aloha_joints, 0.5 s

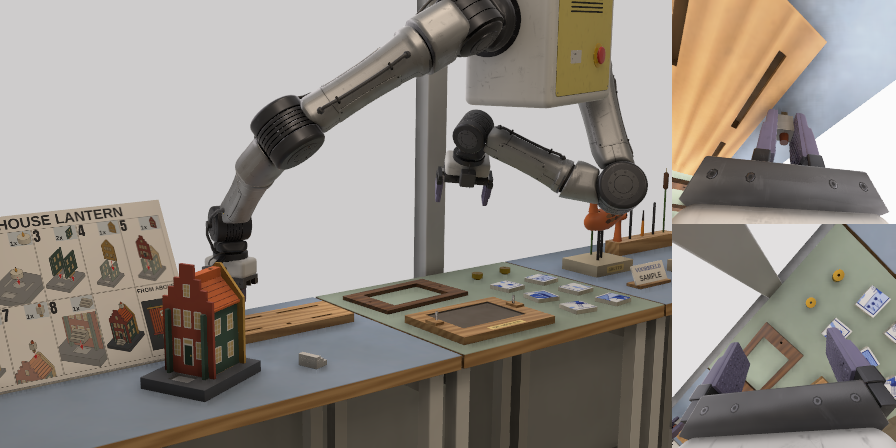R joints -27 -6 -32 138 -47 -101 66, 239 -132 214, 33 -34 -88, -81 -57 -8, 94. L joints 47 47 -88 72 69 -54 128, 479 380 33, 0 0 -100, 99 12 0, 18. Torso joints 498. Base. Camera -812 1818 582, 57 -80 -19, -81 -58 0
[0.822, 0.819, -1.533, 1.249, 1.197, -0.938, 2.232, 0.19, -0.476, -0.100, -0.567, 2.401, -0.817, -1.758, 1.156, 1.00, 0.498, 0.000, 0.000, 0.000]

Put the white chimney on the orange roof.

[0.840, 0.851, -1.525, 1.303, 1.194, -0.968, 2.247, 0.00, -0.475, -0.101, -0.568, 2.400, -0.818, -1.758, 1.157, 1.00, 0.498, 0.000, 0.000, 0.000]
